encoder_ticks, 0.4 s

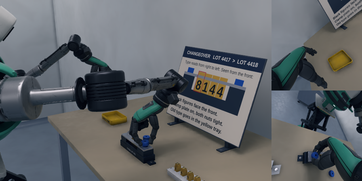R joints 105 38 -107 70 131 -99 -122, 499 -205 67, 2 1 -100, -88 48 -1, 18, tips 15 30 124, 24 63 125, 6 63 124, -10 43 56, -22 41 51. L joints 57 50 -28 113 50 -95 35, 542 251 158, 0 0 -100, -100 0 0, 96, tips 15 12 123, 23 -106 124, 6 -106 125, -10 -40 66, -21 -39 60. Torso joints 232. Base. Camera 11 -1055 511, 46 85 -27, 87 -48 -4
3246,2483,834,2839,3538,919,658,18,15,30,124,24,63,125,6,63,124,-10,43,56,-22,41,51,2693,2619,1729,3329,2612,972,2447,96,15,12,123,23,-106,124,6,-106,125,-10,-40,66,-21,-39,60,232,0,0,2048

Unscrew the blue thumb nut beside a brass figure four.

3268,2376,796,2829,3388,772,272,3,18,56,114,22,51,121,5,51,120,-10,43,56,-21,41,51,2694,2618,1729,3330,2613,970,2448,96,15,12,123,23,-106,124,6,-106,125,-10,-40,67,-21,-39,60,231,0,0,2048
